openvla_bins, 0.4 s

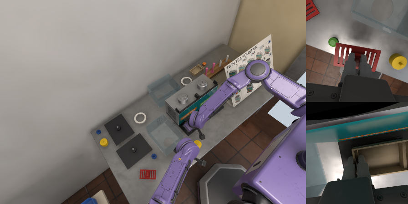R 218 149 1029, -2 30 95, 79 -57 20, 8. L 142 287 864, 1 45 89, 65 -68 34, 11. Base. Camera 1004, -13 -54 -83

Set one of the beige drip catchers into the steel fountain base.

129 128 131 123 128 129 17 128 128 128 128 128 128 22 128 128 128
